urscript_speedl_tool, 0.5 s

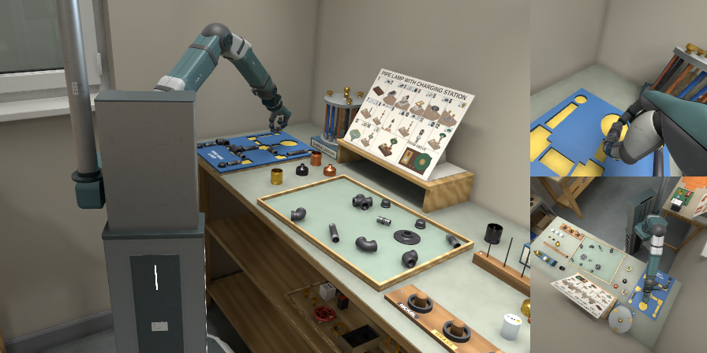R 69 655 1926, -20 95 26, 86 4 51, 13, tips 15 27 124, 15 66 125, 7 45 63. Base. Camera 743, 1 41 91, 100 -3 0

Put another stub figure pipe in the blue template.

speedl(in_tool([-0.017, 0.001, 0.057, 0.01, 0.05, 0.08]), a=5)
rq_move(255)
set_thumb([0.000, 0.000, 0.000])
set_index([0.000, 0.000, 0.000])
set_middle([0.000, 0.000, 0.000])
set_base([0.000, 0.000, 0.000])
